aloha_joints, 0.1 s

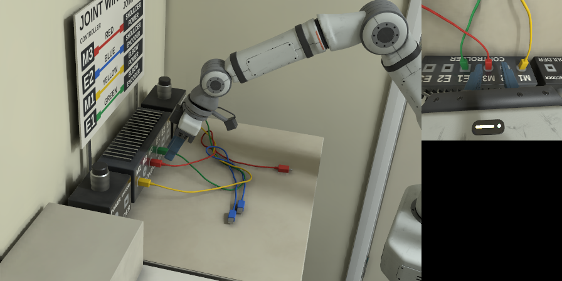R joints -23 34 85 -2 36 4, 698 265 92, 40 15 -91, -34 94 0, 36. Torso joints 380. Camera 103 1393 868, 35 -79 -50, -90 -43 6
[-0.399, 0.590, 1.490, -0.031, 0.624, 0.071, 0.32, 0.380]

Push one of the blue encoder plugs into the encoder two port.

[-0.381, 0.512, 1.589, 0.159, 0.617, -0.320, 0.32, 0.380]
